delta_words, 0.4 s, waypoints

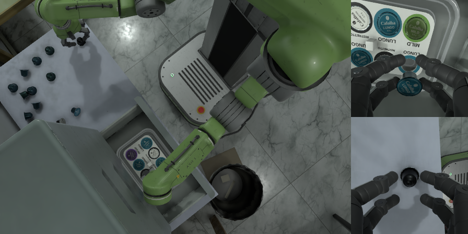R -383 1189 412, 0 100 0, 88 0 48, 29, tips 19 -22 147, 18 22 146, -18 23 146, -18 -23 146. L -64 1138 -142, -6 100 -6, 71 0 -70, 12, tips 19 15 145, 18 -13 145, -18 -20 146, -18 20 146. Base. Camera 1230, 0 100 8, 100 0 0

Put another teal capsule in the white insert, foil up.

R down 32 near 2 tipaway 0 close 11t500505501i500494500m500494500r500507500 L left 3 down 32 away 1 tipaway 0 close 1t500500500i500500499m500507498r500494498 B500500500
